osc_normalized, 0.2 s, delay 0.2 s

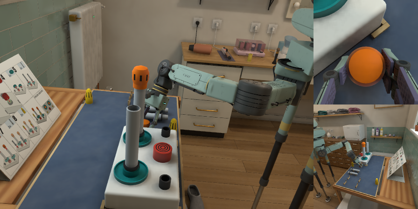R 782 94 48, 32 39 -86, 77 -63 0, 49. Base. Camera 739 969 603, 0 -89 -46, -100 -4 8

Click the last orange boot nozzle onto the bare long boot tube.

[-0.027, -0.002, 0.225, 0.001, 0.001, -0.027, 0.34, 0.000, 0.000, 0.000]
